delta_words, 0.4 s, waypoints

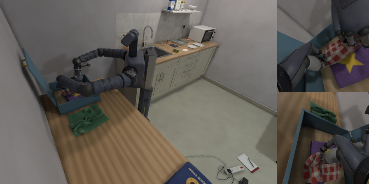R -482 778 1032, -2 100 8, 24 8 -97, 0, tips 10 38 123, 21 47 125, 9 52 126, -13 48 122, -27 49 109. L -599 778 942, -5 100 7, 64 9 -76, 0, tips 18 -37 125, 22 -52 126, 7 -53 126, -12 -47 122, -27 -49 110. Base. Camera 1690, 5 62 78, 100 -9 0

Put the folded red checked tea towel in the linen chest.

R right 18 down 30 near 22 tipaway 0t511542476i497477487m496486493r502494497l500500500 L right 18 down 30 near 23 tipaway 0 close 1t504456474i497525487m497515491r500500500l500500500 B500500500
